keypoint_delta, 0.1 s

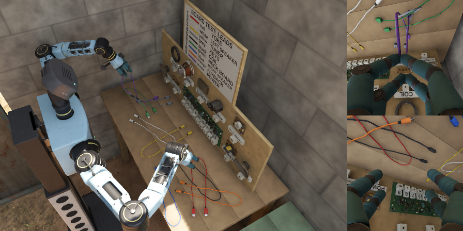R 60 1122 721, 25 89 39, -85 0 53, 66, tips 18 -41 131, 19 41 131, -19 41 131, -19 -41 131. L -262 1033 1249, 47 87 15, -30 0 95, 0, tips 19 -1 130, 19 -14 130, -19 -4 133, -19 6 132. Base. Camera 1318, 0 75 66, 100 0 0

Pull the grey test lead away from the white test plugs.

R500500500504500498496500502t500501500i500500500m500500500r500500500 L504454503507496500508496491t500490495i500516493m500521488r500481490 B500500500
